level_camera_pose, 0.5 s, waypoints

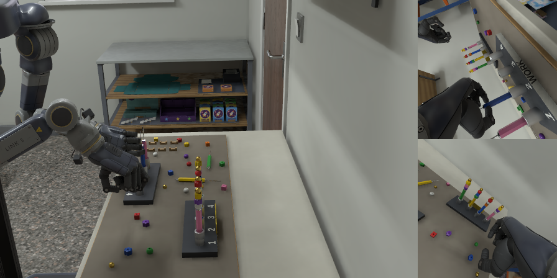R -209 542 952, 0 100 0, 100 0 1, 14, tips 17 26 106, 17 68 108, 7 44 74, -10 40 66, -21 39 59. L -213 581 1301, 85 30 44, -46 -1 89, 1, tips 18 -34 107, 19 -56 108, 6 -44 66, -10 -42 59, -21 -41 53. Base. Camera 1462, -1 39 92, 100 3 0
R448635488500600500600500501014t500500500i500500500m500500500r500500500l500500500 L447645575585530544454499589001t500500500i500500500m500500500r500500500l500500500 B500500500

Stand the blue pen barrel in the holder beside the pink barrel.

L447647575585530544454499589000t500497499i501503498r500500499
